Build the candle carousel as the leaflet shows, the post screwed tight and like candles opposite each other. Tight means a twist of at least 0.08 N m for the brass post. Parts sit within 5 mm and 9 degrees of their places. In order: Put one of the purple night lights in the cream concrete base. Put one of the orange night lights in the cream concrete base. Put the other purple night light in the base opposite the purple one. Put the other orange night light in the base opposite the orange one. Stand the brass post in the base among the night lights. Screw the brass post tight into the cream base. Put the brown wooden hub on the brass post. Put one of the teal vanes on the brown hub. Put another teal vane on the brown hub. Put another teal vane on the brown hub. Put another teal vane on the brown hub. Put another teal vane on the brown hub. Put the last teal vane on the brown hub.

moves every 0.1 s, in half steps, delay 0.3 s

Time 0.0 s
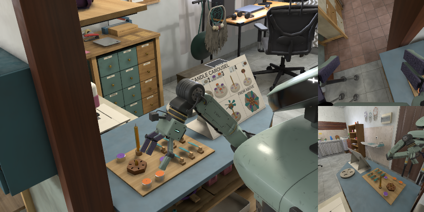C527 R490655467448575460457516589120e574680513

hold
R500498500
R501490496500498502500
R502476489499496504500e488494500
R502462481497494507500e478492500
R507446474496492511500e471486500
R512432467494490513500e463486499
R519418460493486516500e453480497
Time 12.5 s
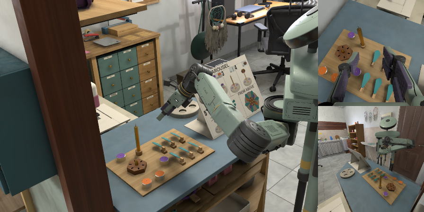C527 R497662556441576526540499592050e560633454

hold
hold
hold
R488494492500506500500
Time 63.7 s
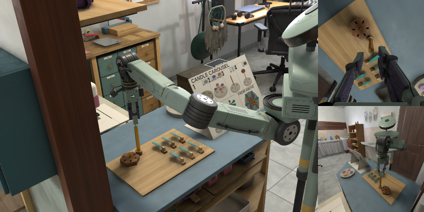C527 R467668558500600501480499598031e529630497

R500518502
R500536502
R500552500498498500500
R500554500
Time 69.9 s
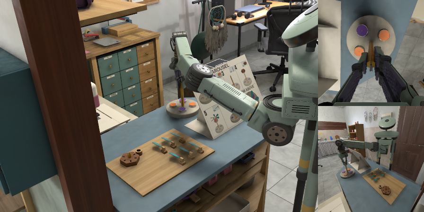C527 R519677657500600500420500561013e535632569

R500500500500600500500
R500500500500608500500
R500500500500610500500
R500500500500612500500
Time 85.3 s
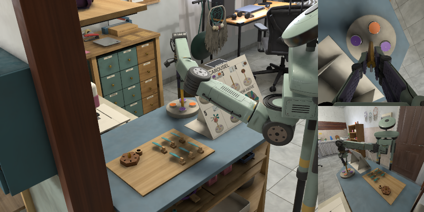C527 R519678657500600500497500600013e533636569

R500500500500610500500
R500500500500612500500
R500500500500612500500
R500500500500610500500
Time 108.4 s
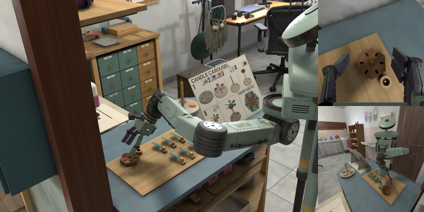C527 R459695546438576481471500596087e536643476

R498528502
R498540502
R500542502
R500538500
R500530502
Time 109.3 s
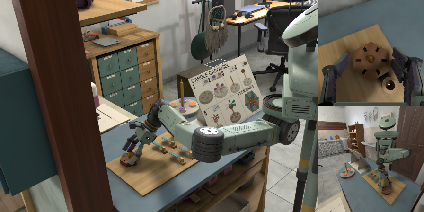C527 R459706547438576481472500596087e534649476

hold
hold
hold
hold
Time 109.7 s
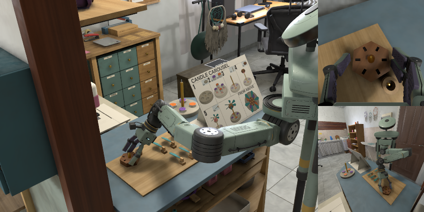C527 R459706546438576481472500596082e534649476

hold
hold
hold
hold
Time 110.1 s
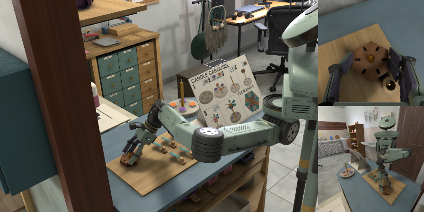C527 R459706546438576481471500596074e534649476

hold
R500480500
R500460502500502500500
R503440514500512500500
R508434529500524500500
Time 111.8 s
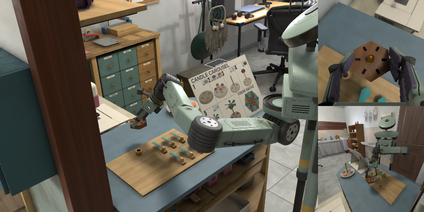C527 R469681585441576526540500591073e531642483

R531472573502538500500
R535472573500538500500
R538472570500540500500
R540472568502538500500
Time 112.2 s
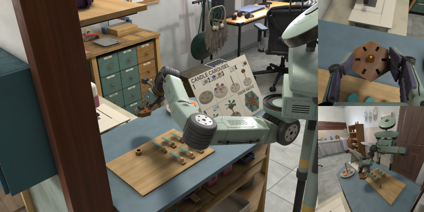C527 R474675601450576541564500577073e528643489

R541472565502538500500
R543472565500538500500
R548472566500540502500
R551472563500538500500
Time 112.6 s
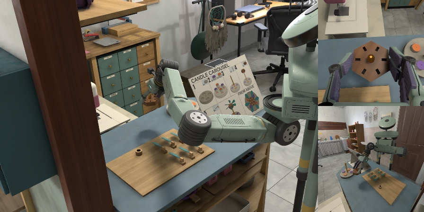C527 R483669615464576553583500556073e524645497

R553472561502538500500
R554472559502538500500
R555472561500540500500
R554472559500538500500
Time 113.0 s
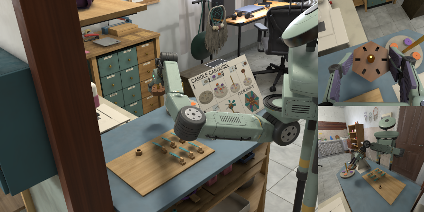C527 R492664627478577560594500534073e521645504

R557472560500538500500
R556472558502538500500
R557474560502538500500
R554480559500538500500
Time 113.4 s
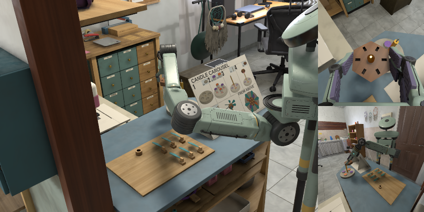C527 R503659639496576564600500507073e519646516

R549498552500534502500
R543518544500528502500
R526530528502516500500
R510528510502508498500
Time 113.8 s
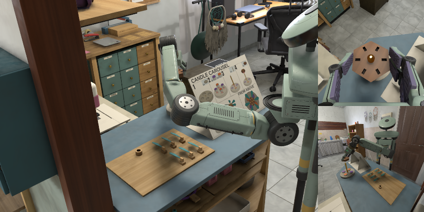C527 R514654651514576563598500479073e518646530

R502520500
R500510500
R500504500
hold
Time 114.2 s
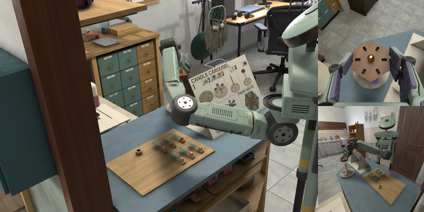C527 R519660656521576562595500468073e518651537

hold
hold
R500504500498500500500
R500510500
R500512502498500502500
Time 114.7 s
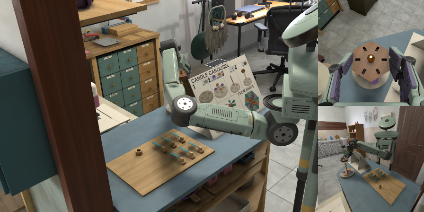C527 R519660656521576562595500468073e518651537

R500512500
R500512500
R500512500
R500510500
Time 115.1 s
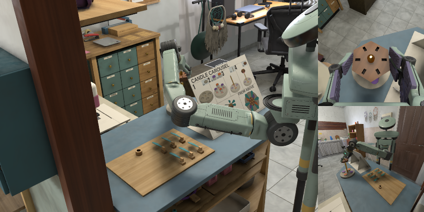C527 R519662657520577561595501468073e517651537

R500510500
R500510500
R500512500
R500512500
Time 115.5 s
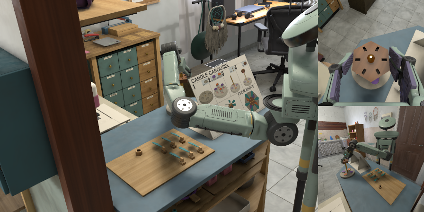C527 R519665657520577561595501468073e517652536

R500510500
hold
hold
R500504500500500500511
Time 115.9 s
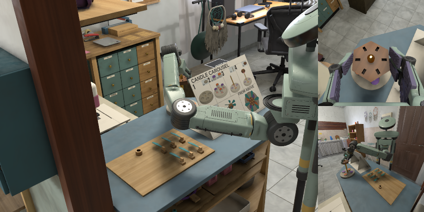C527 R519667657520577561595501468073e517654536

hold
hold
hold
hold
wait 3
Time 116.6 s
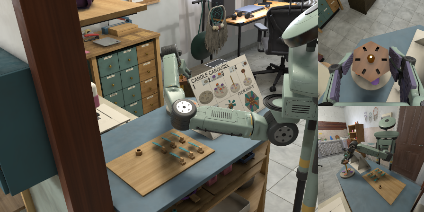C527 R519667656520576561595501468073e517654535

R500498500
hold
hold
R500496500
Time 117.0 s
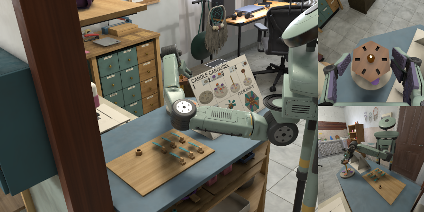C527 R519668656520577561595501468084e517654536

R500480500
R500460498500498500460
R489440486498488500460
R475436468498480498460
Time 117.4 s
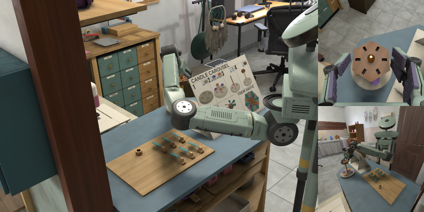C527 R519667656520577561595501468084e517654536

R456466441498474498460
R440504422498470500460
R430526412498468500460e497516413
R432532412498470498466e501522414
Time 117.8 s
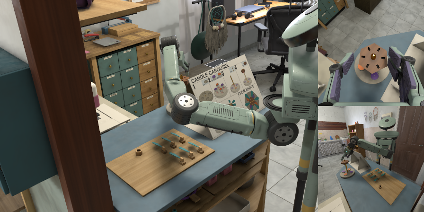C527 R514655650513577562598500480063e518646531

R435534409498472498500
R441536406498470498500
R454536403498470500500
R463538397496468501500
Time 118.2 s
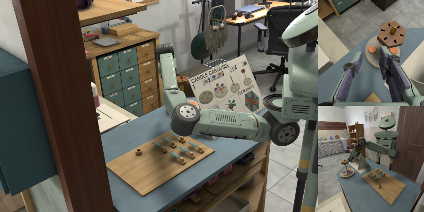C527 R500662631499578562600499503027e519650512

R475538393496468499500
R487538392496468499500
R501538394496470499500
R513538391496470499500
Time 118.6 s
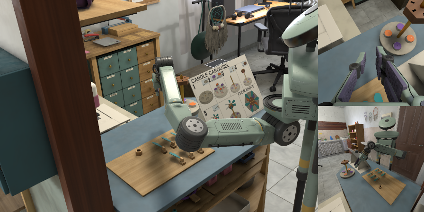C527 R493668613486579560597500522021e522652497

R522534396498472498500
R530534394498472498500
R532536396498470498500e571518417
R532540402496472499500e571518427
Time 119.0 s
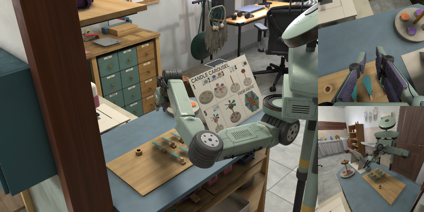C527 R494677588473580553589500545021e535654472

R528550413496476499500e567524438
R521554433498482498500
R513548461498490498500
R507536482498496498500
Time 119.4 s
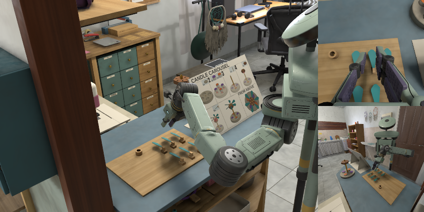C527 R500684569464581547579501561021e547658459

R501522496
R500512498
hold
R500502500
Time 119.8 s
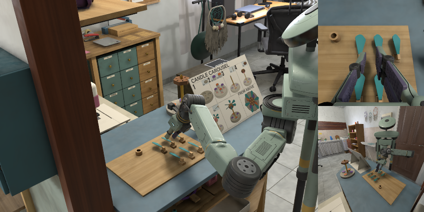C527 R503693562461581543575501566021e556663452

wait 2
B499500500
B491499500
B476498500
B461496500
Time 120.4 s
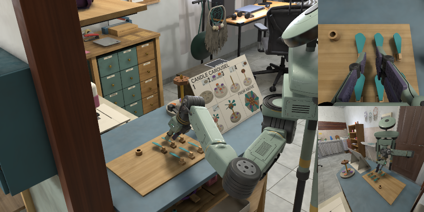C527 R503694562461581543575501566021e556663452

B449495500
B445494500
B450495500
B459496500
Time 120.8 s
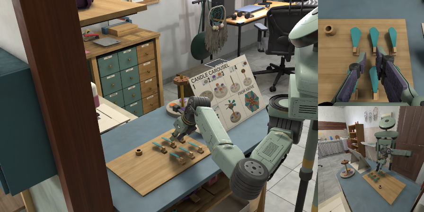C527 R514694560462582543575500566021e570663449

B475498500
hold
hold
hold
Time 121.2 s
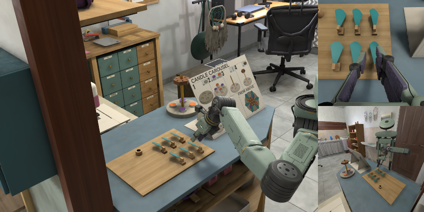C527 R532694556461581543575501566021e585663446

hold
hold
hold
R502520500
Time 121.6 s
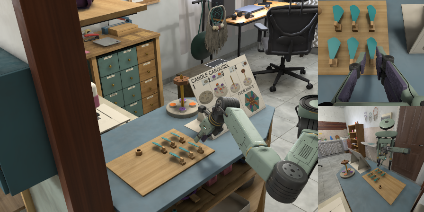C527 R534694556461581543575501566021e587663446

R504536501
R504544501
R502538500
R502524500
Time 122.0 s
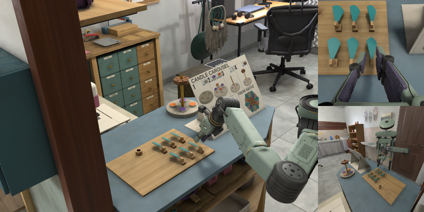C527 R534697556461582543575501566021e587665445

hold
R500502500
R500500500502500498480
hold
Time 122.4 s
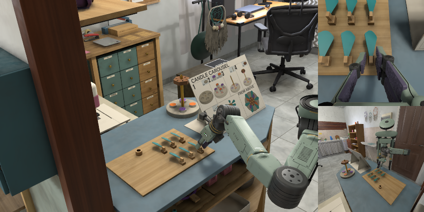C527 R535703556461581543575501566021e588668445

R500500500500500500500
hold
R500500500
hold
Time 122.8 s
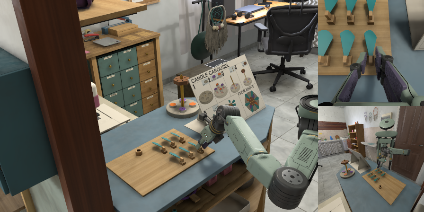C527 R535703556462581544575499566012e588669445

hold
hold
hold
hold
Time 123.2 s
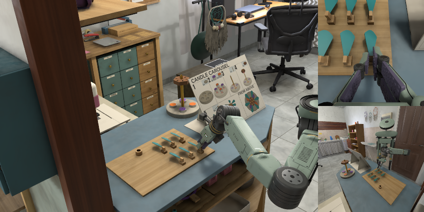C527 R535703556462581544575500566007e588668445

R500484500
R498464502500502500500
R489446516500504500500
R474438536500506500500
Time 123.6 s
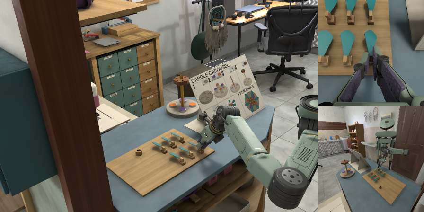C527 R535702556462582544575500566007e588668445

R459444561500510500500
R448450578502512502500
R440454589502512502500
R438456590502510502500
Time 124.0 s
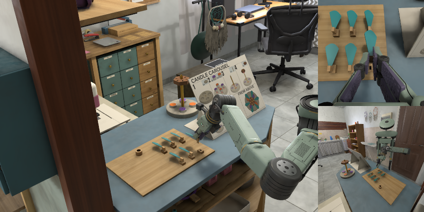C527 R530690562464582545578500563007e580661451

R440458587502510502500
R440460587502510502500
R438460588502512502500
R438458590500512502500
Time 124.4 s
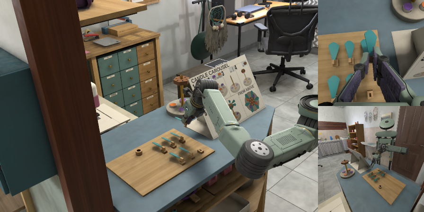C527 R517681581468581549583499556007e564655468

R438456590501510504500
R443456593503510504500
R449458594503512504500
R458458596502512502500
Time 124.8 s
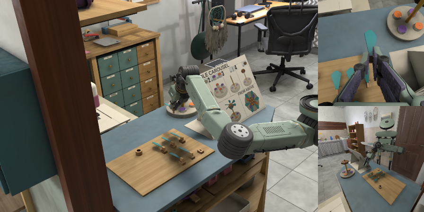C527 R504672600473581551588499548007e554650489

R469456602502512502500
R484454603503512504500
R502454606503512504500
R518458602501512504500
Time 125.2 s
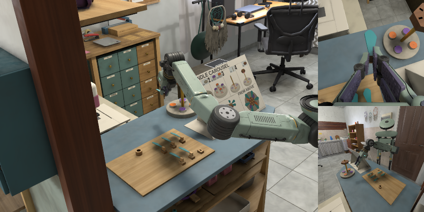C527 R496663620478581555592498540007e550646512

R540462600501512504500
R555466593500512502500
R566468589502512502500
R568474585502510502500
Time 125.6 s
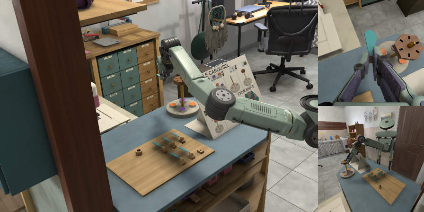C527 R498655639482580557595499532007e551642530

R566492579502510502500
R554512567502508500500
R535526542502506500500
R514530518
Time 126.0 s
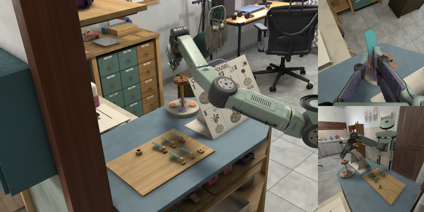C527 R511649657485579559597500524007e555638545

R503524504500502500500
R500514500
hold
hold
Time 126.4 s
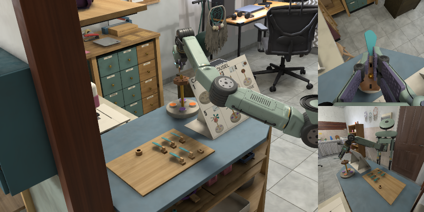C527 R518654665487579560598500521007e556639550

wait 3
R502504498
R501508496500500498500
R501510494
R500510492500500498500
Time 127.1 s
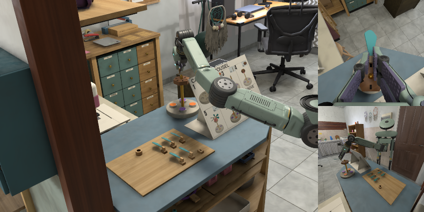C527 R518655665488579560598500520007e556640550

R501510494500500498500
R501512494
R501512496500500498500
R502512498
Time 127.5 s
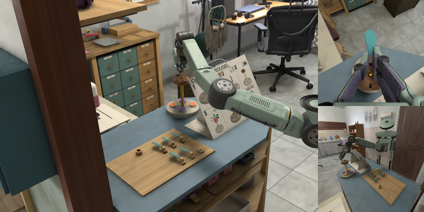C527 R518657664489579560598499520007e555641548

R500510500
R500512500
R500512500
R500512500
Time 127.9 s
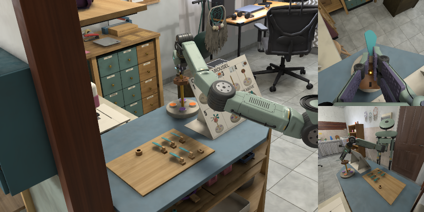C527 R518659663489579560598498520007e554642547

hold
hold
hold
R498500500500494500500
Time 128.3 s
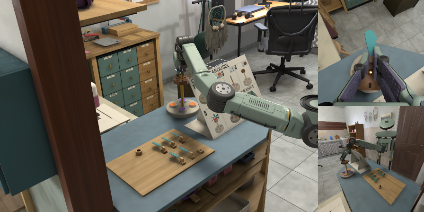C527 R518662663489579560598498520007e553644546

R496500499500486500500
R496500499500476500500
R493500497500468500500
R493500497500464500500
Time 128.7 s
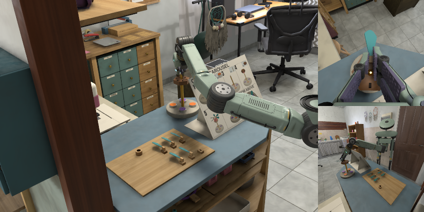C527 R518662663489580560598498522007e554644546

R493500497500462500500
R493500497500462500500e508484509
R495500495500462500500
R493500495500460500500
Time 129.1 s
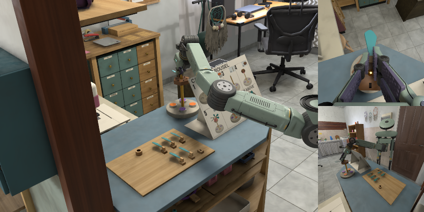C527 R517662662477580556591497542007e554640545

R493498495500462502500
R495500495498462500500
R497500495500462500500e513490526
R495500493500460500500e511504533
